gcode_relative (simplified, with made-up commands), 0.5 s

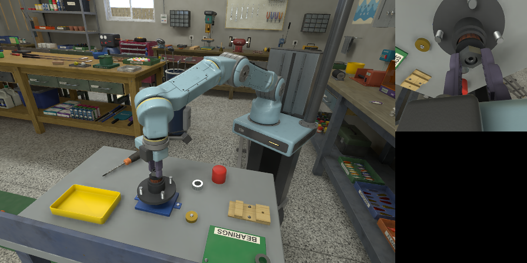R 767 61 128, 1 0 -100, 2 -100 0, 24. Camera 1024 470 505, -63 -63 -46, -72 70 3

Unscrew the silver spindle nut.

G91 G1 X-9.7 Y-6.3 Z0.2 A-0.6 B0.1 C58.2 S0.0
